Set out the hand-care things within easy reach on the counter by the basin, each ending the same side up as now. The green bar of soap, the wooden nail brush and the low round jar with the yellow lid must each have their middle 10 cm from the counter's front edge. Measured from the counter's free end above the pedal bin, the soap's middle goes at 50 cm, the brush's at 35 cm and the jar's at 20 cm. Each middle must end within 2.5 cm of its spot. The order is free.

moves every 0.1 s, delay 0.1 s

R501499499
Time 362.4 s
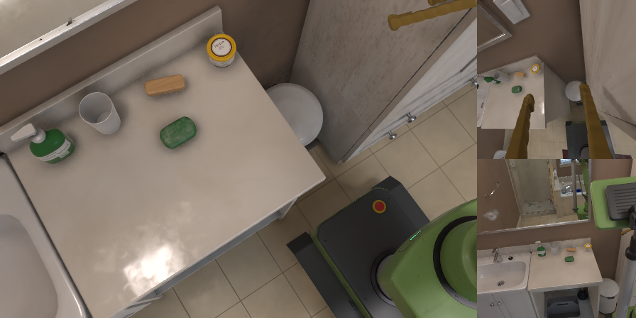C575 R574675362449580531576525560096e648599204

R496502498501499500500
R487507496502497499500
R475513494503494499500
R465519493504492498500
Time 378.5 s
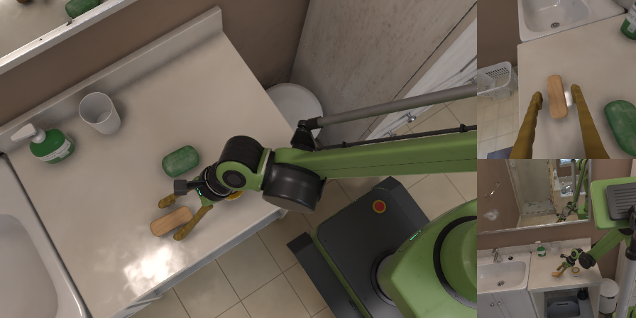C575 R462744282443577471454499589062e589596269

R513482544
R510489549500499500500
R507493551500499500500
R507494549
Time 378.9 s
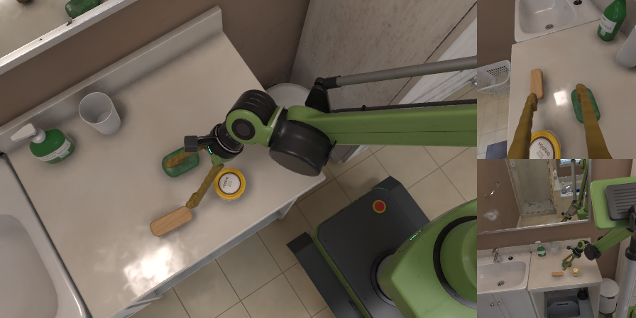C575 R467739303444577469452500588087e594595275

R506495537
R504497525501500500500
R502498511
R501499503
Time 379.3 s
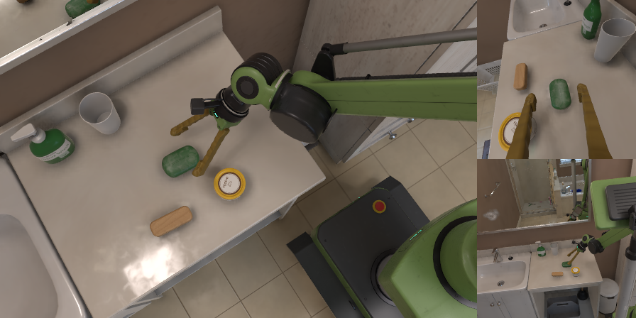C575 R470737316444577469452500588087e594596279

R500499499
hold
hold
hold
R497506497
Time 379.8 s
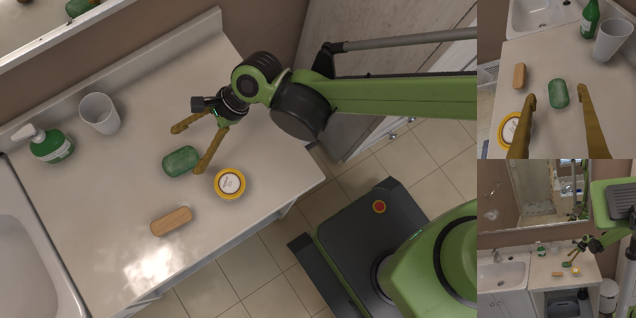C575 R469737316444577470452500588087e594596279

R493514495500500500489
R489523493
R489528491
R490524492
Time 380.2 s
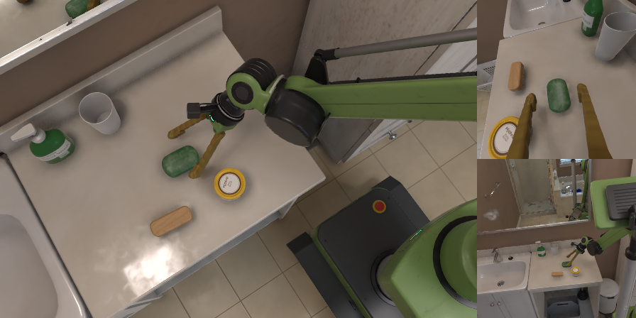C575 R466745314444577469452500588081e585600283

R493515495500500500500
R497506498
hold
R501499499
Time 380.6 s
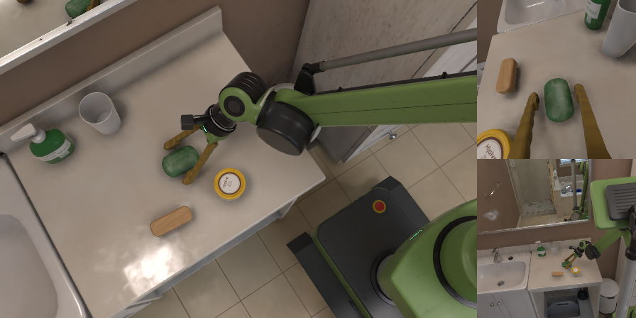C575 R463752312444577469452500588076e581603284

R501499499500500500460
R501499499500500500460
R501499499500500500460
R500499499500500500460
